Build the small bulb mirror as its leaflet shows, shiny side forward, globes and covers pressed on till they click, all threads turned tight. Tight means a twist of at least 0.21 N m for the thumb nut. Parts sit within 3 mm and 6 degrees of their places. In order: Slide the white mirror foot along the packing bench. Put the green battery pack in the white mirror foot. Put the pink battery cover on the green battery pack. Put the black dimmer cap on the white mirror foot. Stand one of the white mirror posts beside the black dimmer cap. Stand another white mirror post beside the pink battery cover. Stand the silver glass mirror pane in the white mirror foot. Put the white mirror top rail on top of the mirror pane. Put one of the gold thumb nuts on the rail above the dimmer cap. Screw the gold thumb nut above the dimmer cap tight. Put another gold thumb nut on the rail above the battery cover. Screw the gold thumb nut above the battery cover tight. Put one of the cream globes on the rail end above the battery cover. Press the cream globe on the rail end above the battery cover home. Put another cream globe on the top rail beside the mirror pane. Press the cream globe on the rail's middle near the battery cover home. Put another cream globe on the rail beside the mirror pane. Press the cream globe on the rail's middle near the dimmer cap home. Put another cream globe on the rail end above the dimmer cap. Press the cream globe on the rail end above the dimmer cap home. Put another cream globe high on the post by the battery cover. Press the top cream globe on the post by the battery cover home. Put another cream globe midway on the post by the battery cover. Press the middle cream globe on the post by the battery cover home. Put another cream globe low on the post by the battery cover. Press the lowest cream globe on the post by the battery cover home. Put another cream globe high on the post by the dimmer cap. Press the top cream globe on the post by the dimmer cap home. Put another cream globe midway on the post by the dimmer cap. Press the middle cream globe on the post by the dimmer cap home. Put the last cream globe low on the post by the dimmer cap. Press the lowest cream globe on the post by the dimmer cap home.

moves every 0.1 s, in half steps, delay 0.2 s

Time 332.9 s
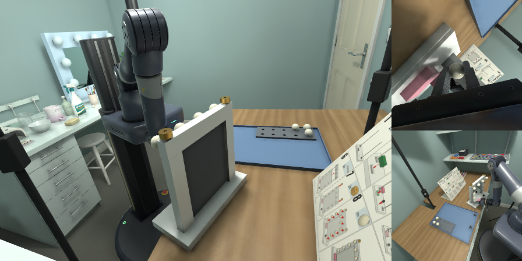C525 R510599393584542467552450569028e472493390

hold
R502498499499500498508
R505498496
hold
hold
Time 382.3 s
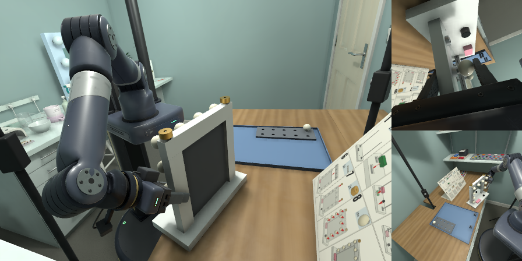C525 R479583348549563560422500563063e442494380

R498498505501500502500
R498498505503500503500
R498498505504502505500
hold
R498498505503500503500
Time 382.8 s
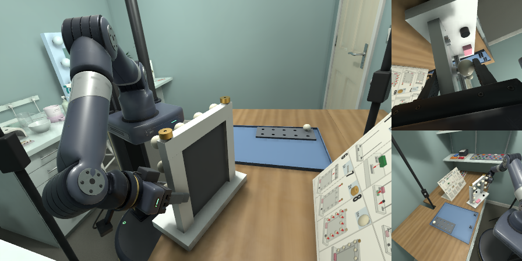C525 R479583348548563561422498563062e442495380

R498498505503500503517
hold
R499500503500500500500
hold
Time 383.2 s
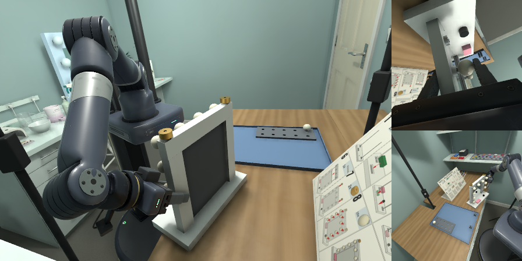C525 R479583349547563562422496563067e443495380

R499498503
hold
hold
hold
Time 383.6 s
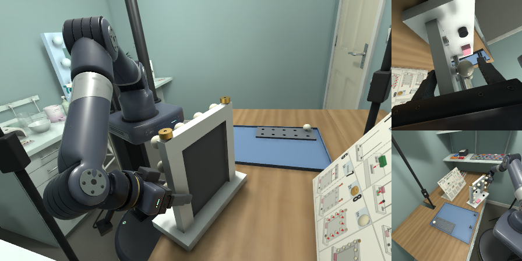C525 R479583349547563562422496563079e443495380

hold
R480474478
R460452460
R442452474
R432460504
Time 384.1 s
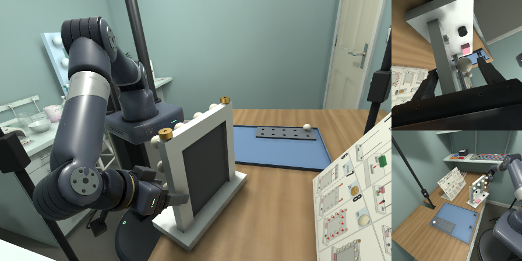C525 R476579345547563562422496563079e442495379

R426464537
R426466563500500500460
R443466582500500500460
R463464593500500500460
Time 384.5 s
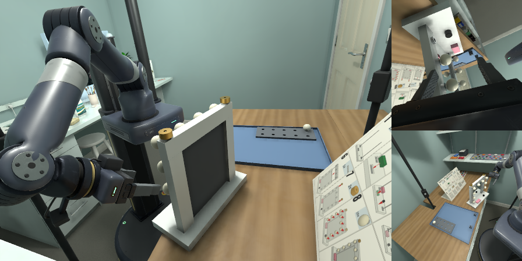C525 R462571348547563562422496563079e434489381

R491460599500500500468
R515460600
R536464598
R547466593500496500500
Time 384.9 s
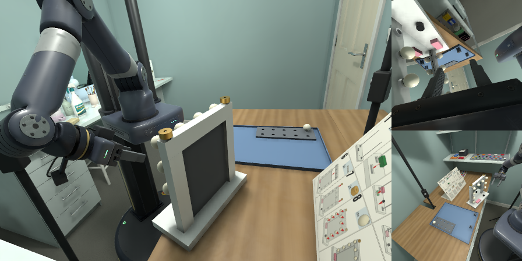C525 R456563368548563561423497564048e429471393

R558470589496490500500
R565474584488484498500
R569476578482478494500
R572478576480472493500
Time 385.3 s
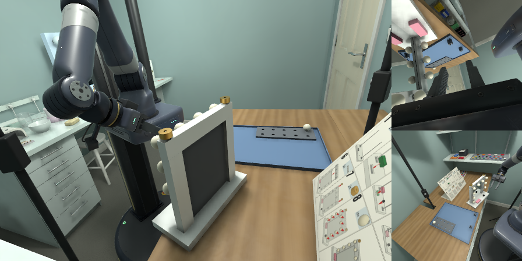C525 R466556388545564562420499560038e435457407

R575482571480472493500
R579484567477472492500
R580488564477470492500
R582490564478470494500
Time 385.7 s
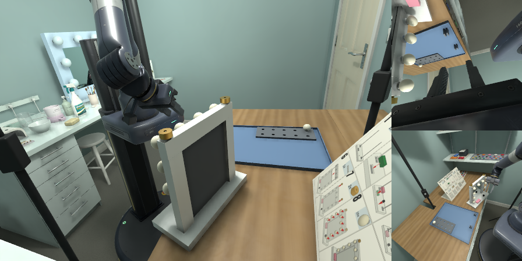C525 R482552404536572560410511542038e443448422

R585490560478470494500
R584492556479472491500
R586494556479472491500
R587496553477472492500
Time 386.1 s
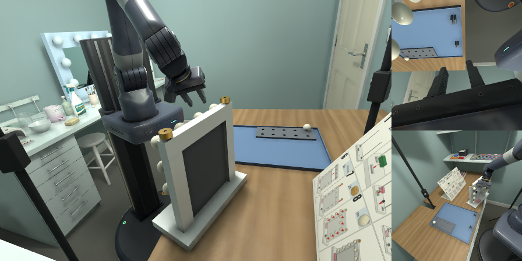C525 R500550418526580554404520517038e450444435

R591498553477472492500
R594500550477470492500
R595504547477470492500
R594506546479472491500
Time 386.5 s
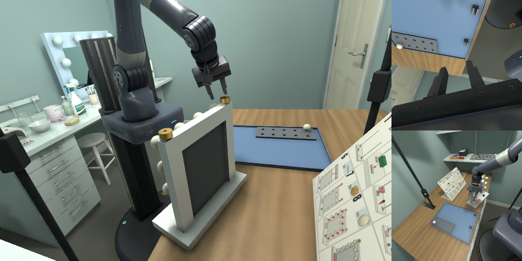C525 R519550430520587545404526492038e456443443

R594508544480472493500
R595512541478472494500
R597516540477472492500
R596518539479470491500
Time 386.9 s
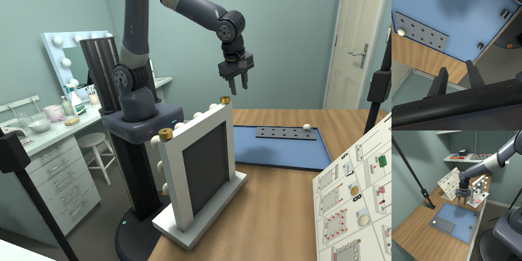C525 R540552440515593533410527466038e467446447

R595520537479470491500
R596524534477472492500
R595530532477472492500
R596536528477470492500
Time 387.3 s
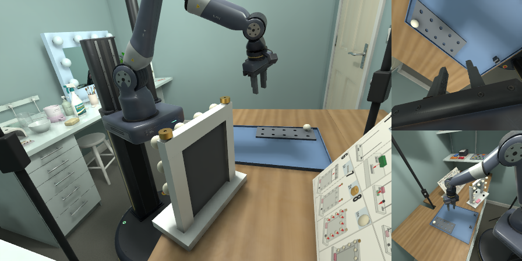C525 R561556449514597521422524442038e481453451

R592540523479472491500
R591546521479472491500
R589554516477470492500
R584560511477470492500
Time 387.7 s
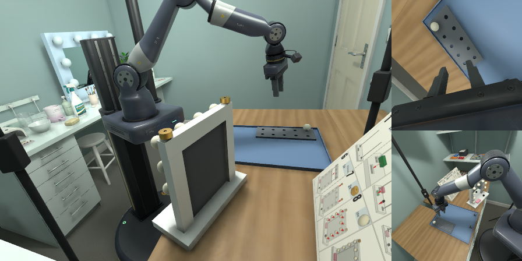C525 R583565455516598508438516423038e497465457

R580570504477472492500
R572576501479472491500
R560582495484478493500
R549580488490486496500
